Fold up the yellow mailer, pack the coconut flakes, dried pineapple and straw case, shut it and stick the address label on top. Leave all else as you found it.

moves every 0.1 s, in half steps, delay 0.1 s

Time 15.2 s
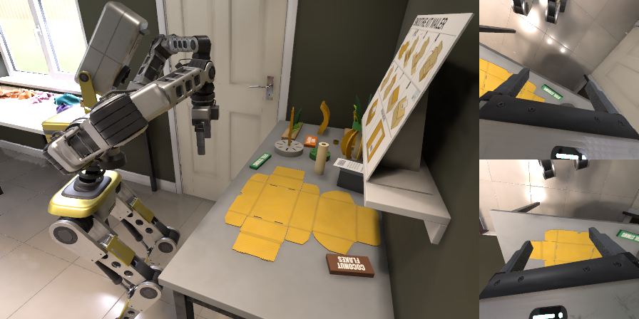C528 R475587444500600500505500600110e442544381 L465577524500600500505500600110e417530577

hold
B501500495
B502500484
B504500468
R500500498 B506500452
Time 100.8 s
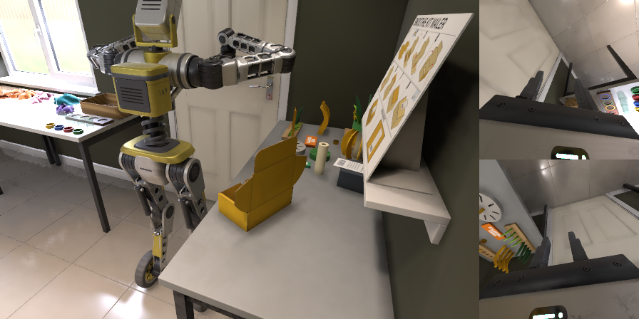C528 R494572590511596526408500539036e545536534 L398573641505596528408515465059e331547610

L502500500 B500500469
R500500498 B501500463
B501500457
B500500451
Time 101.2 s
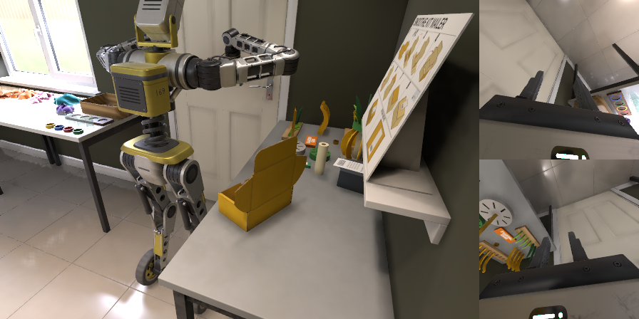C528 R501572582514596525412500548036e546536520 L411573642508596527405515474059e342547619

B500500446
R500500498 B500500442
B500500438
L502500500 B500500433
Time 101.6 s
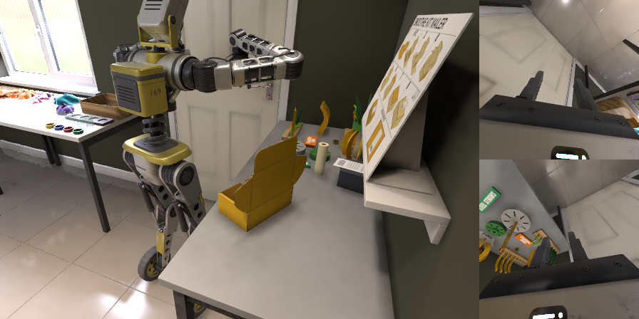C528 R510572570517596523420500560036e546536505 L429573643511596525402515488059e356547628

B500500429
B500500426
B500500423
B500500420
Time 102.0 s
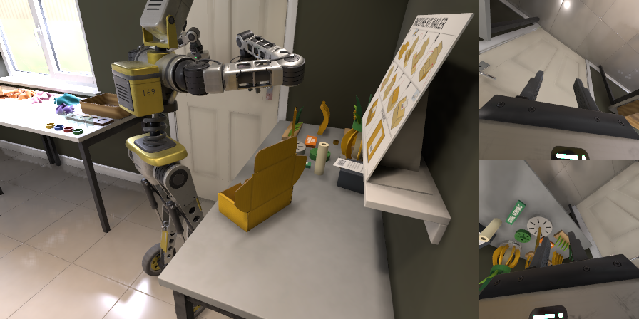C528 R520572548522596518436500577036e539536472 L459573637517596522402515511059e388547641

R500500498 B500500418
B500500416
B500500414
B500500413
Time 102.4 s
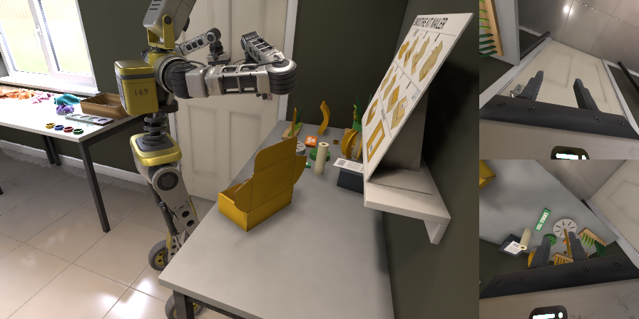C528 R525572526525596513454500589036e529536451 L484573626521596518406515532059e412547645

B500500413
B500500414
B500500414
B500500414
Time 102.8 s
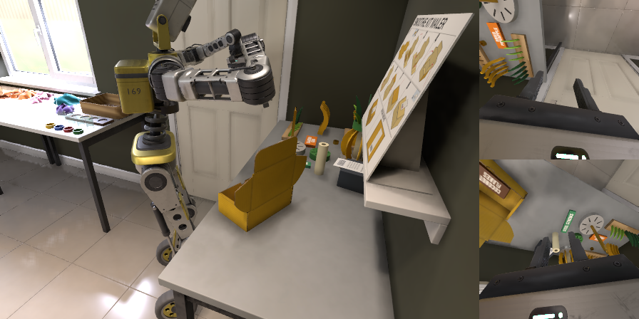C528 R524572499528596506479500598036e508536425 L510573606525596512418515555059e445547643

B500500415
B500500417
B500500420
B500500423
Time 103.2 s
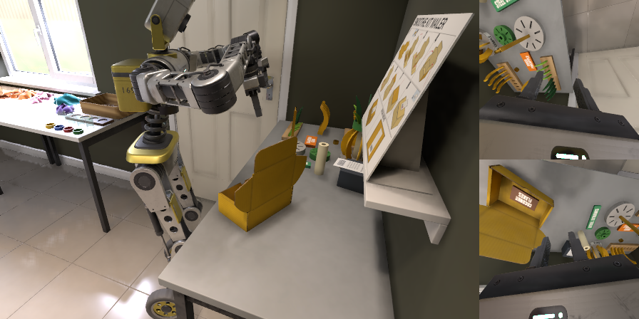C528 R516572474529596499504500600036e483536406 L530573581527596505434515574059e477547633

B500500425
B500500428
B500500432
B500500437
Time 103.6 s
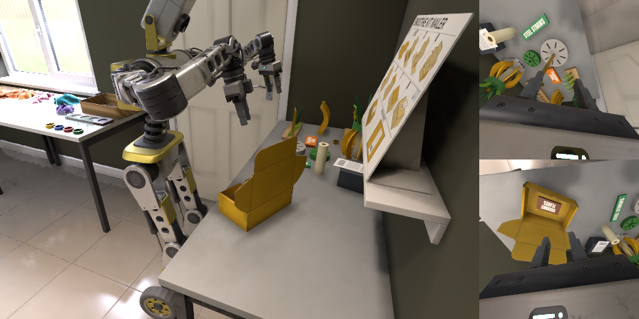C528 R505572453528596493526500596036e457536395 L542573555528596499452515587059e501547618

B500500441
B500500445
B500500450
R502500502 B500500456
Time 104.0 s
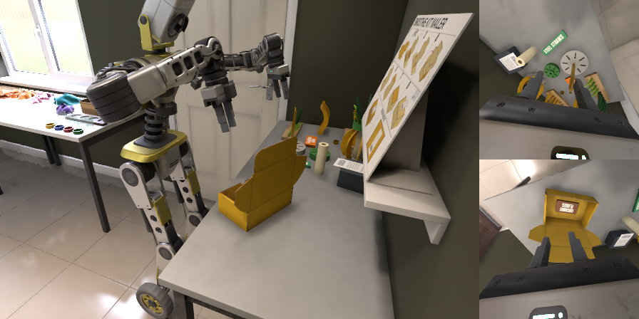C528 R491572438526596487545500589036e430536390 L547573530527596493470515594059e521547598

L500500502 B500500461
B500500467
B500500473
B500500479
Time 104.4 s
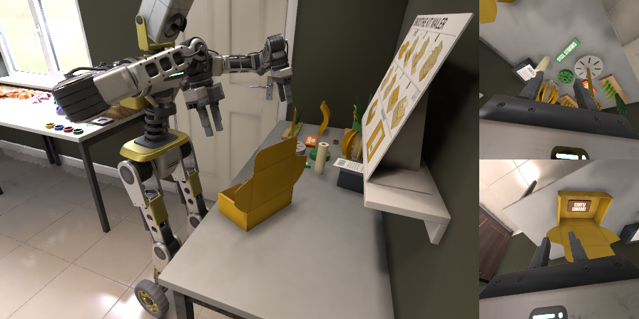C528 R482572431524596485554500584036e418536390 L548573517526596490481515597059e529547588

L500500502 B500500485
R502500500 B500500491
hold
hold
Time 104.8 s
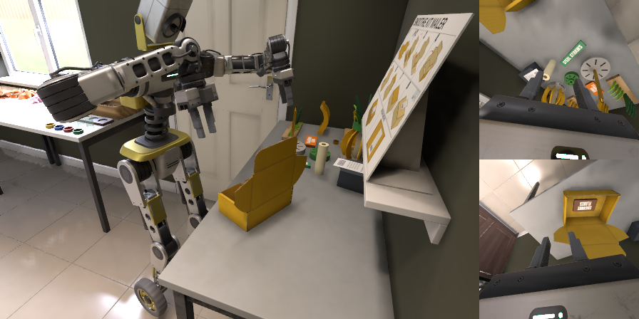C528 R479572429524596484558500582036e414536390 L548573512526596489485515598059e531547585

L532504542499486504500
L561508581501474506503
L576510602501468508500
L574512602501468508500
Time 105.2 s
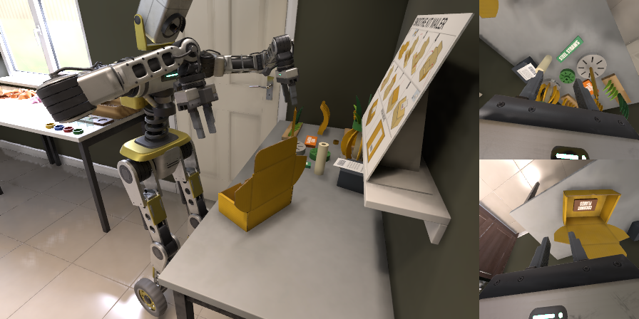C528 R479572429524596484558500582036e414536390 L556574523524597493473514595062e526547594

L575510600501468508500
L575510600501468508500
L575510600501468508500
L573514597503470509503
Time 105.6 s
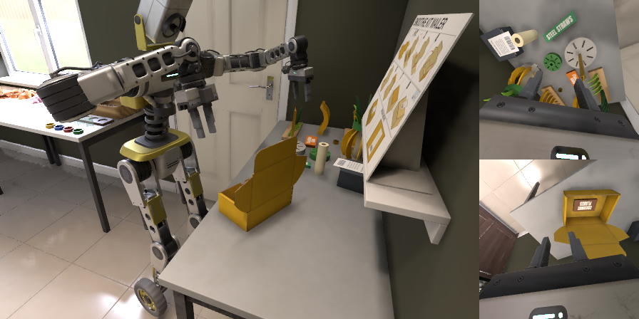C528 R479572429524596484558500582036e414536390 L572577544518598498450511586062e521547600

L566522588503470509500
L560536579501468508500
L550558565501468506500
L540576553499468506500
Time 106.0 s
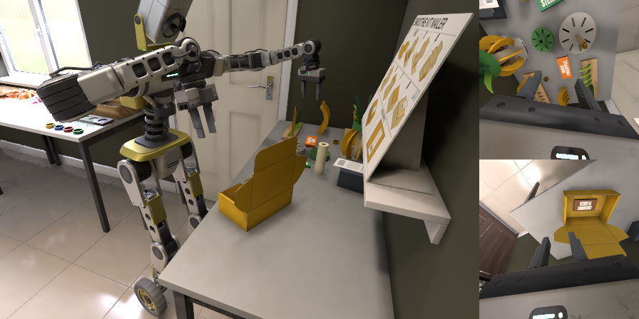C528 R479572429524596484558500582036e414536390 L586583563511599501431507572065e522548600

L528596537499468506500e505512495
L522610528497468508503
L519616521497468508500
L517620521497468508500
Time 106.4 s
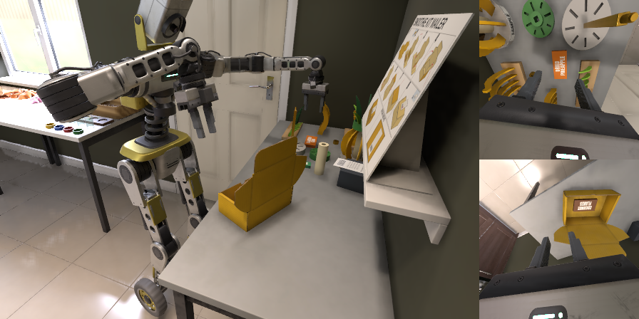C528 R479572429524596484558500582036e414536390 L592604571505600502416503553068e523552598

L515620521497470506500
L513612520497472506500
L508570513497482504500
L503524505
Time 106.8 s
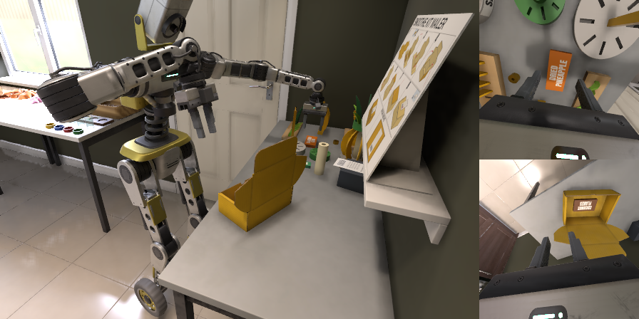C528 R479572429524596484558500582036e414536390 L595628575499600500406499534068e526560591

L500500500
hold
hold
hold
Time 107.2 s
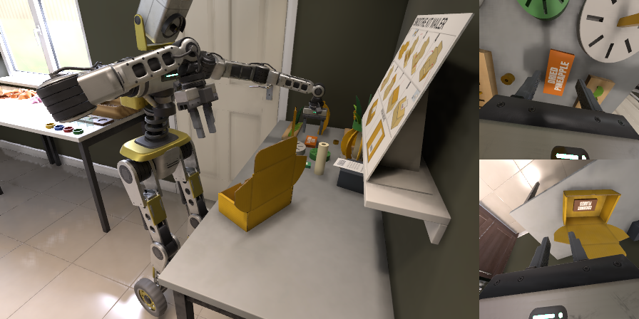C528 R479572429524596484558500582036e414536390 L595629575500600500406500533068e526560591

L500498498
L502498498
hold
hold
hold
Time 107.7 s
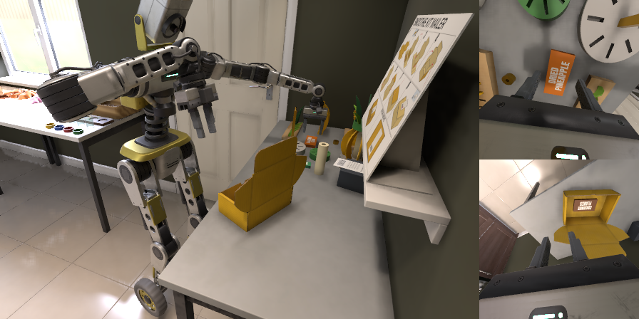C528 R479572429523596484558500582036e414536390 L595629575500600500406500533068e526560591

L498528498
L496556497
L496568497
L500558500500500500497
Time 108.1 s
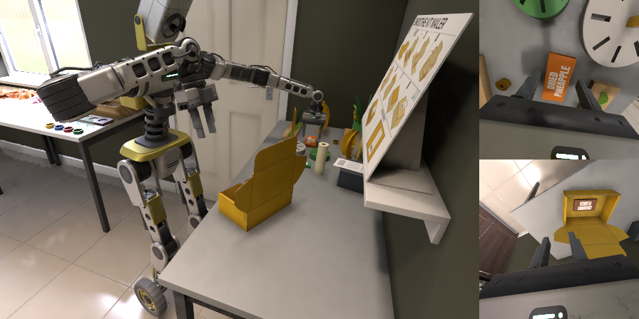C528 R479572429524596484558500582036e414536390 L595638575500600500406500533068e527564588

L500538500
L500520500
hold
L500502500
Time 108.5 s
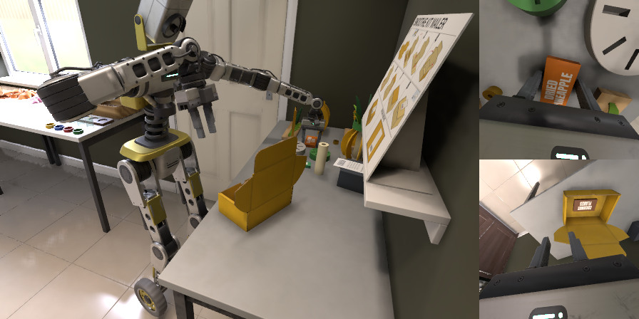C528 R479572429524596484558500582036e414536390 L595644575500600500406500533065e527567586

L500500500500500500497
L500500500500500500497
L500500500500500500497
hold
